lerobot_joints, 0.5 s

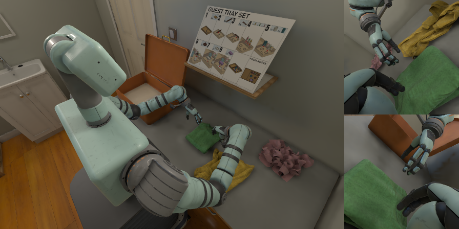R joints 29 16 -10 83 86 -97 -27, 488 -115 83, 3 10 -99, 25 96 11, 45, tips 12 10 105, 18 68 105, 3 68 105. L joints 32 14 -16 84 84 -95 -23, 480 65 91, 2 -10 -100, -22 97 -10, 68, tips 13 0 105, 18 -79 107, 4 -81 105. Torso joints 329. Base. Camera -16 -378 836, 42 55 -72, 75 -66 -7
{"right_j1.pos": 29.2, "right_j2.pos": 15.7, "right_j3.pos": -10.0, "right_j4.pos": 83.1, "right_j5.pos": 86.3, "right_j6.pos": -97.3, "right_j7.pos": -26.7, "right_grip.pos": 56, "right_thumb_x.pos": 12.1, "right_thumb_y.pos": 10.5, "right_thumb_z.pos": 104.5, "right_index_x.pos": 17.7, "right_index_y.pos": 68.0, "right_index_z.pos": 105.3, "right_middle_x.pos": 3.2, "right_middle_y.pos": 68.0, "right_middle_z.pos": 105.1, "left_j1.pos": 31.6, "left_j2.pos": 13.9, "left_j3.pos": -16.4, "left_j4.pos": 83.9, "left_j5.pos": 84.3, "left_j6.pos": -94.7, "left_j7.pos": -22.6, "left_grip.pos": 84, "left_thumb_x.pos": 12.8, "left_thumb_y.pos": 0.2, "left_thumb_z.pos": 105.1, "left_index_x.pos": 17.7, "left_index_y.pos": -78.5, "left_index_z.pos": 107.2, "left_middle_x.pos": 3.9, "left_middle_y.pos": -81.5, "left_middle_z.pos": 105.2, "t1.pos": 328.6, "forward.pos": 0.0, "left.pos": 0.0, "turn_left.pos": 0.0}

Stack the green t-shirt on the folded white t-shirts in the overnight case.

{"right_j1.pos": 30.2, "right_j2.pos": 14.2, "right_j3.pos": -10.7, "right_j4.pos": 79.0, "right_j5.pos": 85.8, "right_j6.pos": -96.0, "right_j7.pos": -30.9, "right_grip.pos": 61, "right_thumb_x.pos": 12.7, "right_thumb_y.pos": 8.3, "right_thumb_z.pos": 104.5, "right_index_x.pos": 17.8, "right_index_y.pos": 70.4, "right_index_z.pos": 105.3, "right_middle_x.pos": 3.2, "right_middle_y.pos": 70.2, "right_middle_z.pos": 105.0, "left_j1.pos": 33.1, "left_j2.pos": 12.3, "left_j3.pos": -19.2, "left_j4.pos": 78.0, "left_j5.pos": 82.0, "left_j6.pos": -88.2, "left_j7.pos": -27.7, "left_grip.pos": 67, "left_thumb_x.pos": 12.8, "left_thumb_y.pos": -5.8, "left_thumb_z.pos": 104.6, "left_index_x.pos": 17.7, "left_index_y.pos": -71.1, "left_index_z.pos": 105.3, "left_middle_x.pos": 3.9, "left_middle_y.pos": -72.2, "left_middle_z.pos": 105.2, "t1.pos": 328.8, "forward.pos": 0.1, "left.pos": 0.1, "turn_left.pos": 0.0}
